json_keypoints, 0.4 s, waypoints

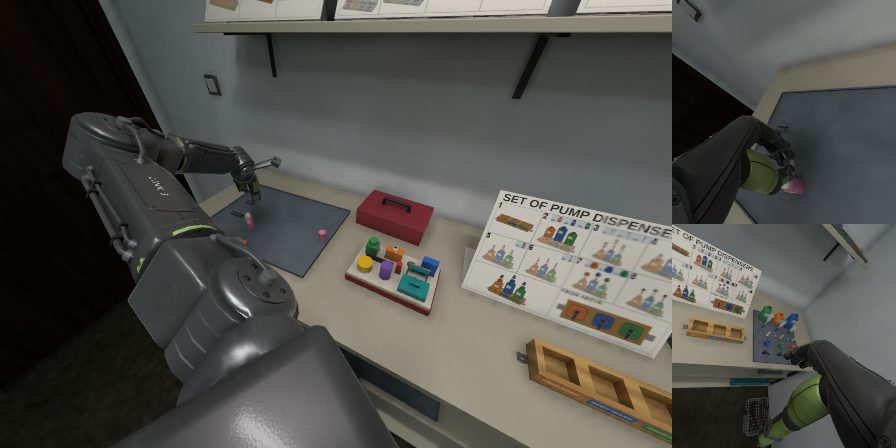R 332 -334 464, -1 0 -100, 100 0 -1, 96, tips 15 -12 123, 21 106 124, 4 106 125, -13 107 122, -28 104 102. L 184 803 130, 1 2 -100, -19 -98 -2, 4, tips 15 -37 124, 24 -57 125, 6 -56 125, -10 -43 56, -22 -42 51. Base. Head 58 40. Camera 65 73 590, 41 64 -65, 85 -53 0
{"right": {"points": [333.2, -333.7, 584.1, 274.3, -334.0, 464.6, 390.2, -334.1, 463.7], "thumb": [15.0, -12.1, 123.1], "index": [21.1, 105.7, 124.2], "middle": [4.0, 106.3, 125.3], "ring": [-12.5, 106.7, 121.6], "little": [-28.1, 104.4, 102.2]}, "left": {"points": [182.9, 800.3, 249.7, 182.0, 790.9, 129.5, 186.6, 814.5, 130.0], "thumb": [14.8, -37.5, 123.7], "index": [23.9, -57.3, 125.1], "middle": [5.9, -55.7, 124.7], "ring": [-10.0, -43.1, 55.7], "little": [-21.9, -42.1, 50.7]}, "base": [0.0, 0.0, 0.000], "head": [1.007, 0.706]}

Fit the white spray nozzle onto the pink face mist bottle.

{"right": {"points": [331.9, -333.9, 584.2, 273.7, -333.8, 464.3, 389.7, -333.9, 464.2], "thumb": [14.9, -12.0, 123.1], "index": [21.1, 105.6, 124.3], "ring": [-12.6, 106.7, 121.6]}, "left": {"points": [135.9, 805.3, 230.3, 136.4, 797.2, 110.1, 137.9, 817.1, 110.5], "thumb": [16.1, -47.1, 120.6], "index": [22.6, -53.0, 123.7], "middle": [5.5, -52.1, 123.5], "ring": [-10.3, -42.5, 55.8], "little": [-21.6, -42.1, 50.7]}, "base": [-0.3, 0.5, 0.000]}
